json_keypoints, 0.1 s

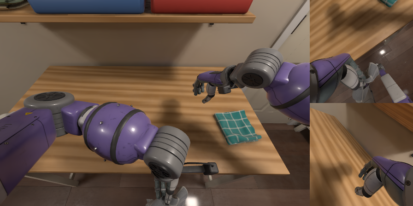R 490 -180 942, 0 0 -100, 91 42 0, 29, tips 15 25 124, 21 69 125, 4 69 125, -12 69 122. L 177 -37 870, -68 0 -73, -73 1 68, 0, tips 12 -36 124, 20 -49 125, 3 -51 126, -13 -47 122. Base. Head 0 52. Camera 159 0 1317, 62 0 -78, 0 -100 0
{"right": {"points": [490.4, -180.1, 1062.5, 468.0, -190.1, 942.4, 512.8, -169.6, 942.5], "thumb": [15.0, 24.6, 124.3], "index": [21.0, 68.9, 125.3], "middle": [3.7, 68.9, 125.2], "ring": [-12.1, 69.3, 121.5]}, "left": {"points": [258.8, -37.8, 957.4, 169.7, -37.1, 876.3, 184.3, -37.3, 862.7], "thumb": [12.4, -36.3, 124.4], "index": [20.1, -49.4, 125.3], "middle": [2.7, -50.6, 126.0], "ring": [-12.7, -47.3, 121.9]}, "base": [0.0, 0.0, 0.000], "head": [0.001, 0.899]}

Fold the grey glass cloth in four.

{"right": {"points": [490.4, -180.2, 1062.3, 468.1, -190.2, 942.3, 512.8, -169.7, 942.4], "thumb": [15.0, 24.8, 123.7], "index": [20.9, 69.1, 125.2], "ring": [-12.1, 69.8, 121.7]}, "left": {"points": [256.3, -37.7, 937.6, 167.4, -37.1, 856.5, 182.0, -37.2, 842.9], "thumb": [19.0, -66.3, 111.0], "index": [19.3, -31.7, 117.5], "middle": [4.4, -42.0, 120.9], "ring": [-12.6, -47.7, 121.6]}, "base": [0.0, 0.1, 0.000]}
